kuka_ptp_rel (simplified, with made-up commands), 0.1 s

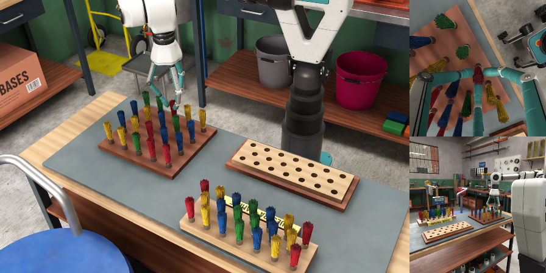R joints 129 65 -120 112 -78 86 107, 452 -278 941, 0 0 -100, -44 90 0, 19, tips 0 -15 200, 14 8 199, -14 8 199. Torso joints 280. Base. Camera 1303 336 1659, -66 -40 -63, -47 88 -6

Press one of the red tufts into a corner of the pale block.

PTP_REL {A1 0.07, A2 -0.02, A3 0.06, A4 0.00, A5 0.08, A6 0.10, A7 0.03}
GRIP(13.9)
SET_thumb({thumb_x 0.0, thumb_y 2.6, thumb_z -1.4})
SET_index({index_x -3.4, index_y -2.0, index_z -1.9})
SET_middle({middle_x 3.4, middle_y -2.1, middle_z -1.9})
